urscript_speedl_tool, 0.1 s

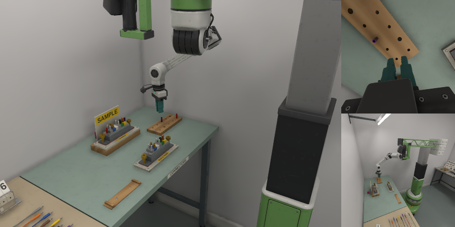R -65 686 1505, 3 100 0, 47 -1 -89, 14. Base. Camera 1614, 0 43 90, 100 1 0

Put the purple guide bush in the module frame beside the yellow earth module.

speedl(in_tool([0.118, -0.146, 0.089, 0.01, -0.04, -0.16]), a=5)
rq_move(217)
set_base([0.000, 0.000, 0.00])
